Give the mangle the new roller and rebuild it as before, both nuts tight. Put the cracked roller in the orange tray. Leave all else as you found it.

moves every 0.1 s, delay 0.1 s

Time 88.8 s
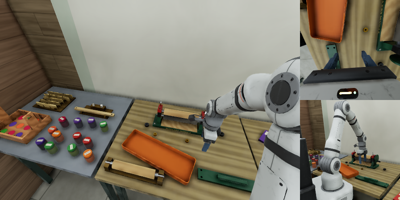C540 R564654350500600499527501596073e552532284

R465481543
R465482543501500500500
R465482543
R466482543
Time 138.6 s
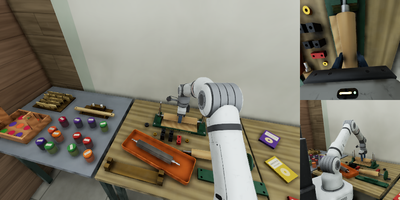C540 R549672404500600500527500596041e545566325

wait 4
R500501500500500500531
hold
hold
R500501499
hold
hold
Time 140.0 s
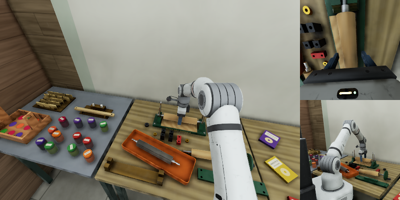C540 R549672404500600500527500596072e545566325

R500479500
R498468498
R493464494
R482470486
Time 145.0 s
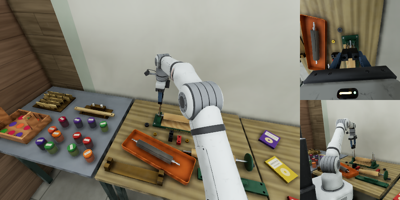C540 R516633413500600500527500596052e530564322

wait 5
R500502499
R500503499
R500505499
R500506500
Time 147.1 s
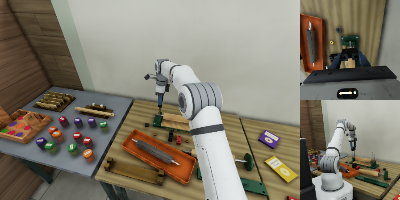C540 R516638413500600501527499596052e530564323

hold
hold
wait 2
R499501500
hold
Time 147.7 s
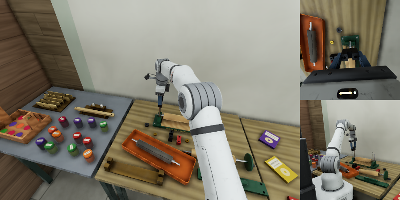C540 R516638413500600500527500596052e530564323

R499502500
R499501499
R500501498
hold
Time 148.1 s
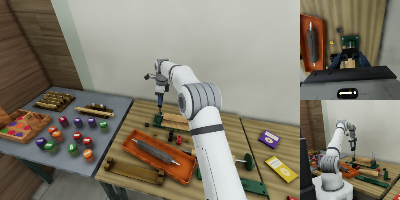C540 R516639413500600500527500596052e530565323

R501501499
R502501499
R502501500
hold
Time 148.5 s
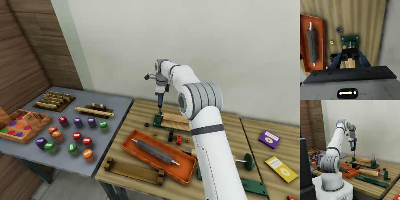C540 R516639413500600500526500596052e530564322

R500501501
hold
R499501501
R499501500
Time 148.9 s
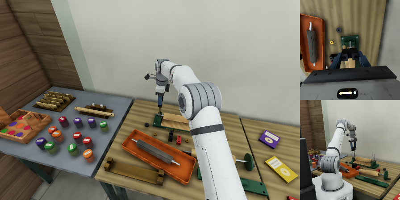C540 R516639413500600500527500596052e530565323

R499501499
R500503499
R500504499
R500506499
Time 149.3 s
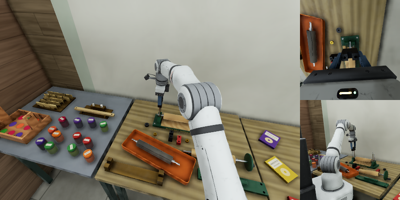C540 R516639413500600500527500596052e530565323

R500507500
R500506500
R500504500
hold
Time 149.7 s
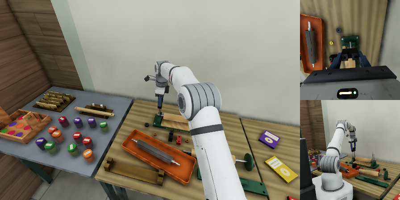C540 R516641413500600500527500596052e530565323

hold
R500511500
R500522500
R500531500
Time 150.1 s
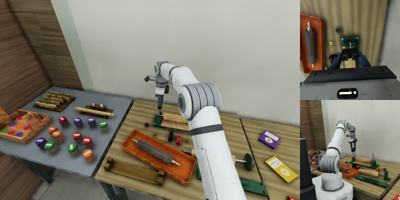C540 R516643413500600500527500596052e530566323

R500532500
R500531499
R500527500
R500519500
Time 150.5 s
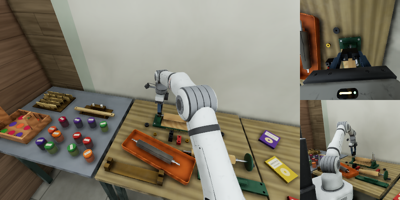C540 R516655413500600500527500596052e529569326

R500512500
R500505500
hold
hold
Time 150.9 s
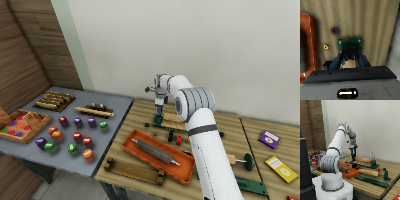C540 R516660413500600500527500596052e529571327

R500502500500500500521
hold
hold
hold
R500501499
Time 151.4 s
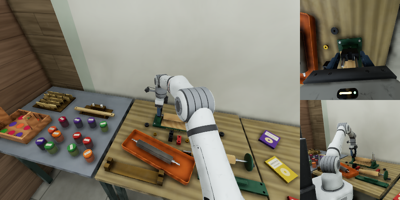C540 R516661413500600500527500596069e529571327

hold
R500495500
R500484500
R500470499
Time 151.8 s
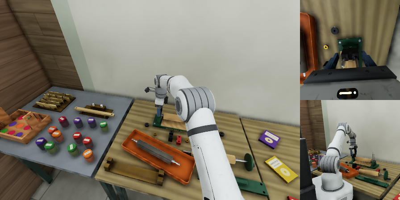C540 R516660413500600500527500596073e529571327

R501457498
R503450494
R505449489
R509461481
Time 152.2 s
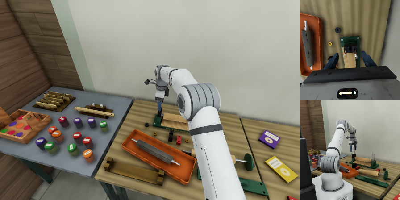C540 R517644412500600500527500596073e530565323

R513481472
R516504466
R517524463
R516537464
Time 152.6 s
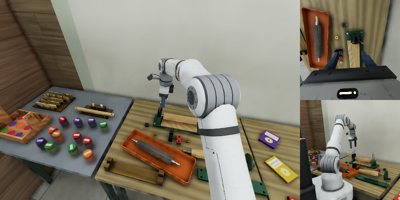C540 R521635402500600500527500596073e533552313

R516544465
R515546468
R514547469
R512544474
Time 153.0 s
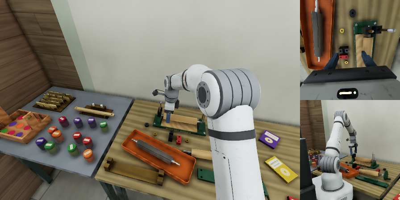C540 R527651387500600500527500596073e536547308

R509539479
R506530487
R503519494
R501510498
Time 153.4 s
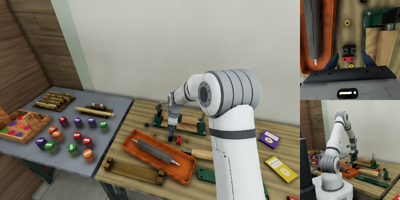C540 R531667378500600500527500596073e537548309

hold
hold
hold
R499507500
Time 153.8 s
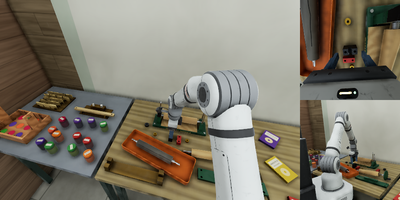C540 R531669378500600500527500596073e537549310

R499514500
R499519500
R500519500
R500515500
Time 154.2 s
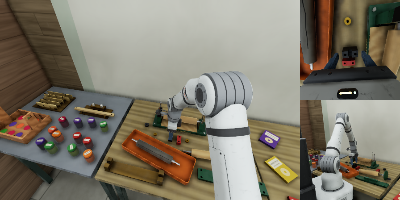C540 R531675378500600500527500596073e536551312

R500510500
R500505500
hold
hold
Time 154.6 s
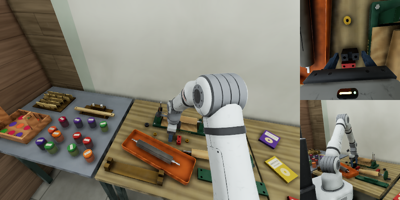C540 R531678378500600500527500596073e536553314

R500501500500500500469
hold
hold
hold
hold
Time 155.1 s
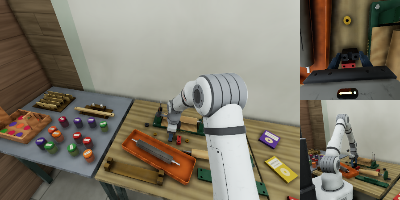C540 R531678378500600500527500596054e536553314

hold
R501499500
R502490500
R506478502
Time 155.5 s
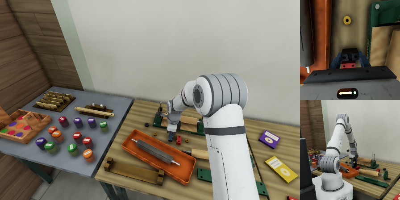C540 R531677378500600500527500596052e536553314

R516467506
R527460510
R535458513
R538459513
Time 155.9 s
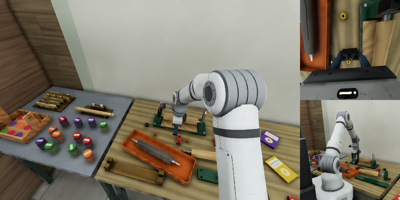C540 R539663381500600500527500596052e540548309

R539461514
R540462515
R541463516
R541464515
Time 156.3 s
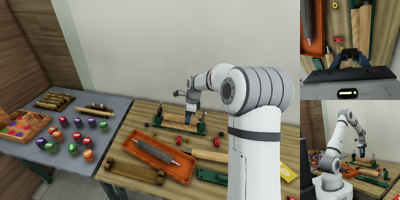C540 R555647386500600500527500596052e547545305

R542465515
R543467516
R541475515
R535486513
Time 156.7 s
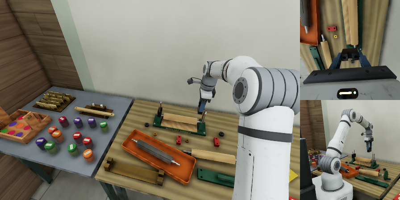C540 R573632392500600500526500596052e555545305

R523501509
R512511505
R504512501
hold
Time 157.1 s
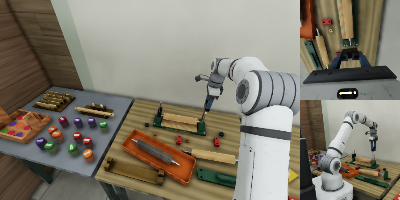C540 R582632395500600500527500596052e559549308

hold
hold
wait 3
R500502500
R499503500
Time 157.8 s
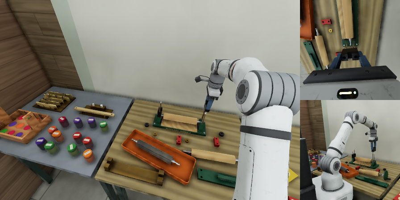C540 R582633395500600500527500596052e560549309

R499504499
R499505499
R500506500
R500507500
